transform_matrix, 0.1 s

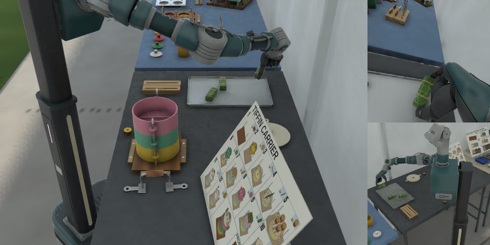R 617 -374 70, -11 21 -97, 90 44 -1, 48, tips 15 4 125, 15 92 127, 6 44 65, -10 40 58, -21 40 53. Base. Camera -622 -1247 867, 55 60 -58, 73 -69 -1
matrix: -0.428 0.897 -0.113 0.617 0.871 0.443 0.213 -0.374 0.241 -0.007 -0.970 0.070; gripper: 0.048; thumb: 0.015 0.004 0.125; index: 0.015 0.092 0.127; middle: 0.006 0.044 0.065; ring: -0.010 0.040 0.058; little: -0.021 0.040 0.053
base: 0.000 0.000 0.000

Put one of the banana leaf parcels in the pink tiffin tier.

matrix: -0.429 0.896 -0.114 0.617 0.870 0.443 0.216 -0.374 0.244 -0.007 -0.970 0.074; gripper: 0.033; thumb: 0.015 0.011 0.125; index: 0.015 0.088 0.127; middle: 0.006 0.045 0.063; ring: -0.010 0.041 0.058; little: -0.021 0.041 0.052
